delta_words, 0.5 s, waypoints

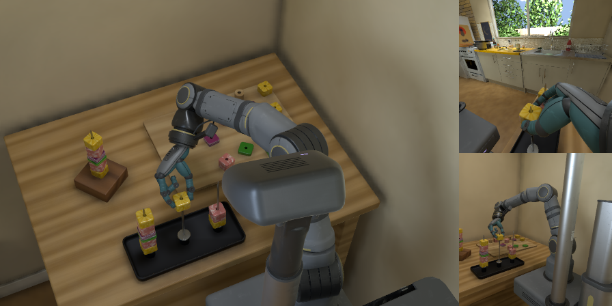R -82 1191 806, 33 71 -62, -88 0 -47, 17, tips 13 19 104, 13 59 105, 6 38 53. Base. Camera 1368, 1 79 62, 100 -2 0

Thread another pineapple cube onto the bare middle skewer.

R down 110 tipaway 0 close 15t501508498i501491498m500499501 B500500500
